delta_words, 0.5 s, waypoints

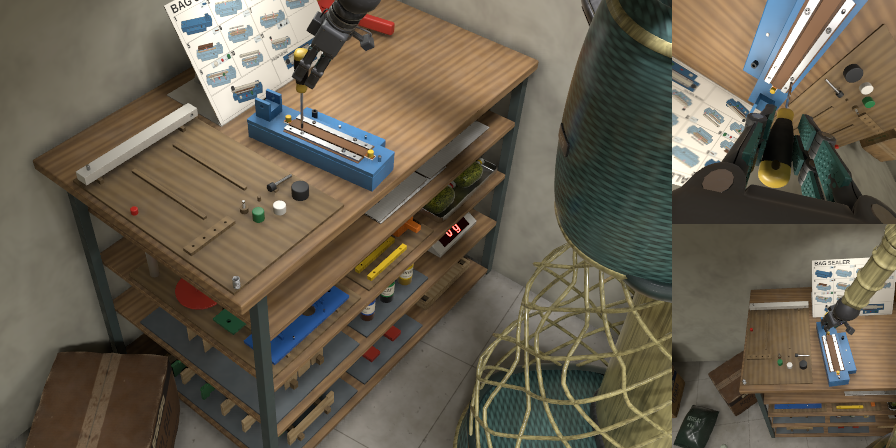R -50 1043 1516, -43 89 15, -30 1 -95, 32. Base. Camera 1276, 0 70 71, 100 0 0

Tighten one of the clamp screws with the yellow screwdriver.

R left 1 away 17 tipnear 1 ccw 47 close 32 B500500500
